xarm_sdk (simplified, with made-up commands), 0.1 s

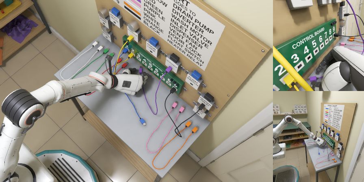R 833 -3 41, 64 28 -71, 37 -93 -3, 19, tips 21 38 176, 21 95 178, 9 62 105, -14 57 94, -30 55 85. Base. Camera 362 -459 1368, 27 27 -92, 69 -72 -1
arm.set_servo_cartesian([833.4, -3.3, 41.4, -177.7, -44.5, 20.0])
arm.set_gripper_position(117)
arm.move_thumb(21.3, 38.3, 176.4)
arm.move_index(21.4, 94.9, 178.3)
arm.move_middle(9.1, 62.0, 105.1)
arm.move_ring(-14.0, 57.5, 93.6)
arm.move_little(-30.0, 55.5, 84.7)
base.move(0.0, 0.0, 0.0)

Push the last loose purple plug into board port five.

arm.set_servo_cartesian([833.9, -3.0, 41.9, -177.6, -44.7, 20.0])
arm.move_thumb(20.9, 39.1, 176.6)
arm.move_index(21.1, 94.4, 178.3)
arm.move_middle(8.8, 61.5, 104.8)
arm.move_ring(-14.1, 57.4, 93.1)
arm.move_little(-29.5, 55.5, 84.9)
base.move(0.1, 0.0, 0.0)
